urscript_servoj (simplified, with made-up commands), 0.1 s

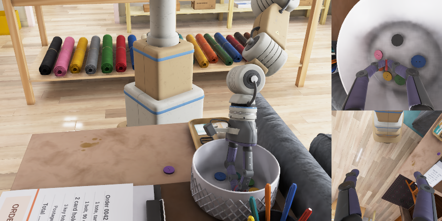R joints 125 -12 -99 75 -84 37 86, 347 2 438, 0 0 -100, 0 100 0, 126, tips 0 -74 146, 0 74 147. L joints -14 43 17 68 -33 -35 96, 279 671 33, 32 32 -89, -26 -87 -41, 0, tips 0 8 146, 0 -9 147. Torso joints 610. Camera 727 1023 538, -51 -70 -49, -81 59 0
right: servoj([2.1897, -0.2098, -1.7266, 1.3015, -1.4608, 0.6536, 1.4996])
right: rq_move(0)
right: set_thumb([0.000, -0.074, 0.146])
right: set_index([0.000, 0.074, 0.147])
left: servoj([-0.2461, 0.7588, 0.2996, 1.1903, -0.5805, -0.6173, 1.6776])
left: rq_move(254)
left: set_thumb([0.000, 0.008, 0.146])
left: set_index([0.000, -0.009, 0.147])
set_torso([0.610])

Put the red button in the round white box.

right: servoj([2.1897, -0.2104, -1.7273, 1.3004, -1.4609, 0.6543, 1.4986])
left: servoj([-0.2458, 0.7561, 0.2958, 1.1908, -0.5744, -0.6182, 1.6749])
left: rq_move(255)
left: set_thumb([0.000, 0.009, 0.146])
left: set_index([0.000, -0.010, 0.147])
